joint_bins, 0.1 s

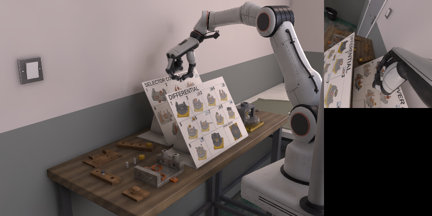R joints 12 29 69 10 97 -118, 687 17 1127, 0 4 -100, 32 95 3, 0, tips 25 51 154, 26 81 156, 9 63 90, -14 60 80, -31 60 72. Torso joints 516. Base. Camera -458 970 1457, 77 -57 -29, -60 -80 -2

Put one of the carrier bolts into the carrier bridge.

136 130 126 128 130 126 1 128 128 128 128 128 128 128 128 128 128 128 128 128 128 128 128 128 128 128
